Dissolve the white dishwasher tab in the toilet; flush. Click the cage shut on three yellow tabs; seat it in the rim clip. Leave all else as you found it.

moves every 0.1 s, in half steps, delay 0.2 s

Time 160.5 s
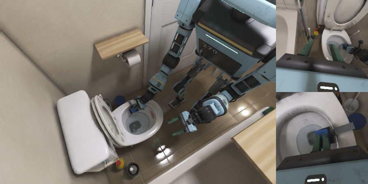C560 R490780366445580477462500592007e562689424 L552704303426564480474500596059e650692359

R485480505500486500500
R489490503500490500500
hold
hold
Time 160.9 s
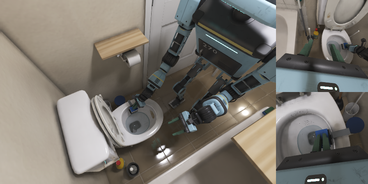C560 R488776367447580472454500589007e561690430 L551704303426564480474500596059e650692359

hold
R498500499507500500500
R498500496514500499500
R495500492520500498500
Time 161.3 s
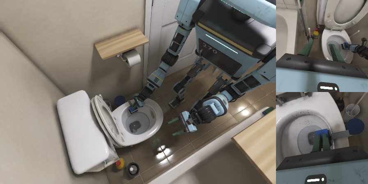C560 R487776367447581475454497589007e560690429 L552704303426564480474500596059e650692359

R495504497525500497500
R495508497521500496500
R498514496513500498500
R499518497507500500500
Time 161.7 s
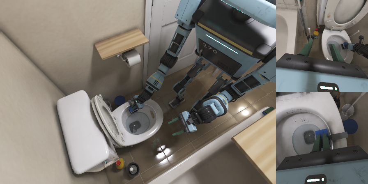C560 R486777366449585487453486587007e557687422 L552704303426564480474500596059e650692359

R501518498
R501512498
R499506497497500501500
R498502499493500500500
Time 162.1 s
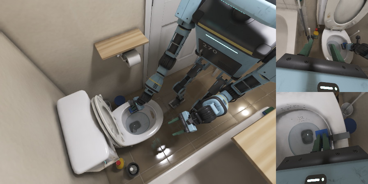C560 R486781366449585489453483587007e553684416 L552704303426564480474500596059e650692359

R499504502487500502500
R499506506482500503500
R499506506480500502500
R500508507480500502500
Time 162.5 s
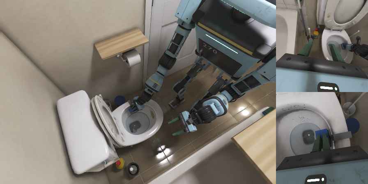C560 R486782366449583480453492588007e554686420 L552704303426564480474500596059e650692359

R500510507482500503500
R500512504489500503500
R501512503
R500508500
